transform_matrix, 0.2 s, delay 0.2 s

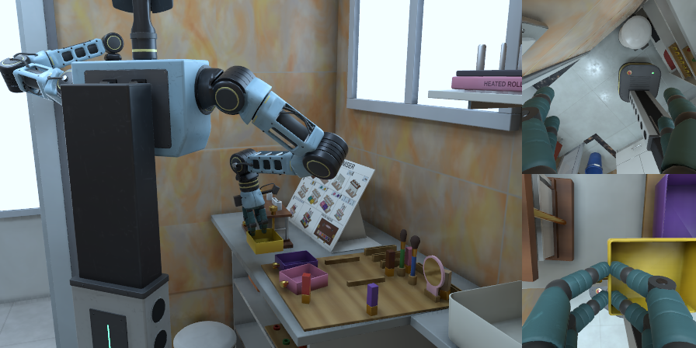R 296 -201 96, 9 -14 -99, -79 -61 2, 0, tips 18 -5 130, 19 7 131, -19 7 130, -19 -6 130. L 353 335 451, 0 0 -100, 0 -100 0, 112, tips 19 66 131, 19 -66 131, -19 -66 131, -19 66 131. Base. Camera -952 -696 568, 91 35 -21, 36 -93 -1
right matrix: 0.606 -0.791 0.088 0.296 -0.779 -0.612 -0.138 -0.201 0.163 0.015 -0.987 0.096; gripper: 0.000; thumb: 0.018 -0.005 0.130; index: 0.019 0.007 0.131; middle: -0.019 0.007 0.130; ring: -0.019 -0.006 0.130
left matrix: 1.000 0.000 -0.001 0.353 0.000 -1.000 0.001 0.335 -0.001 -0.001 -1.000 0.451; gripper: 0.112; thumb: 0.019 0.066 0.131; index: 0.019 -0.066 0.131; middle: -0.019 -0.066 0.131; ring: -0.019 0.066 0.131
base: 0.000 0.000 0.000

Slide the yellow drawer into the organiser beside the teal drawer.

right matrix: 0.960 -0.236 0.151 0.301 -0.231 -0.972 -0.053 -0.098 0.159 0.016 -0.987 0.080; thumb: 0.018 0.021 0.112; index: 0.019 -0.033 0.096; middle: -0.019 -0.031 0.099; ring: -0.019 0.031 0.099
left matrix: 1.000 0.000 -0.001 0.353 0.000 -1.000 0.000 0.336 -0.001 0.000 -1.000 0.451
